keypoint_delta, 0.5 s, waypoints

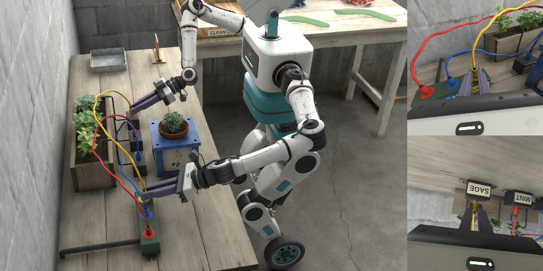R -273 1007 1559, -86 40 -32, 34 0 -94, 15. L -174 1009 1076, -93 38 5, 5 0 100, 15. Base. Camera 1084, 0 59 81, 100 -1 0

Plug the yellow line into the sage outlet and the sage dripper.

R496526499512516488502515516 L496524498508515488509515517 B500500500
